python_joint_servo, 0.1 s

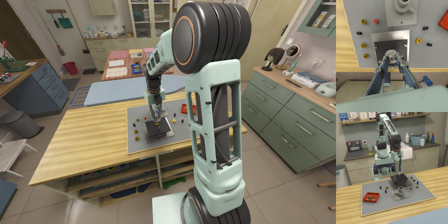R joints -8 23 7 102 -3 55 -5, 495 114 146, 0 0 -100, 36 -93 0, 26. Torso joints 369. Base. Camera 1 123 649, 71 -11 -69, -16 -99 0
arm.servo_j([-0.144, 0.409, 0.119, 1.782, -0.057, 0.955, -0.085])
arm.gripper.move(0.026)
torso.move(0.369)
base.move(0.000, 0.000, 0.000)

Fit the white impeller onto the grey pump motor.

arm.servo_j([-0.147, 0.415, 0.120, 1.782, -0.055, 0.945, -0.082])
arm.gripper.move(0.017)
